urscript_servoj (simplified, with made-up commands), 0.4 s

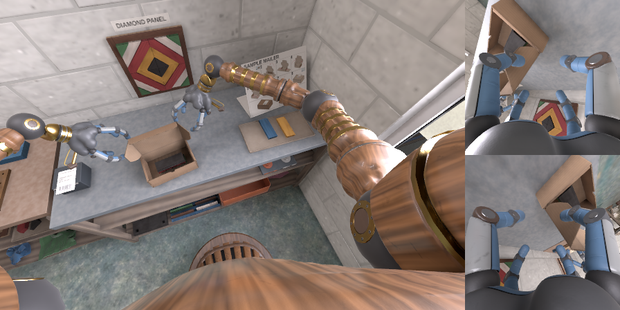R joints 27 64 -83 79 89 -71 -60, 736 59 1004, -8 53 -84, -25 81 54, 101, tips 0 -60 179, 60 0 179, 0 60 179, -59 0 179. L joints 77 77 -104 100 101 -56 -61, 656 377 1003, 20 -51 -84, -18 82 -54, 100, tips 0 59 179, 60 0 179, 0 -60 179, -60 0 179. Torso joints 465. Base. Camera 104 -11 1693, 49 -12 -86, -22 -97 0
right: servoj([0.4663, 1.1196, -1.4410, 1.3743, 1.5488, -1.2314, -1.0470])
right: rq_move(124)
right: set_thumb([0.000, -0.060, 0.179])
right: set_index([0.060, 0.000, 0.179])
right: set_middle([0.000, 0.060, 0.179])
right: set_ring([-0.059, 0.000, 0.179])
left: servoj([1.3523, 1.3500, -1.8154, 1.7447, 1.7696, -0.9801, -1.0724])
left: rq_move(125)
left: set_thumb([0.000, 0.059, 0.179])
left: set_index([0.060, 0.000, 0.179])
left: set_middle([0.000, -0.060, 0.179])
left: set_ring([-0.060, 0.000, 0.179])
set_torso([0.465])
set_base([0.000, 0.000, 0.0000])

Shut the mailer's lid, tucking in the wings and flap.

right: servoj([0.4632, 1.1172, -1.4400, 1.3782, 1.5398, -1.2224, -1.0428])
right: set_index([0.061, 0.001, 0.179])
left: servoj([1.3520, 1.3499, -1.8148, 1.7439, 1.7707, -0.9806, -1.0733])
left: rq_move(124)
left: set_index([0.060, -0.001, 0.179])
left: set_middle([-0.001, -0.060, 0.179])
left: set_ring([-0.060, 0.001, 0.179])
set_base([0.000, 0.000, 0.0004])
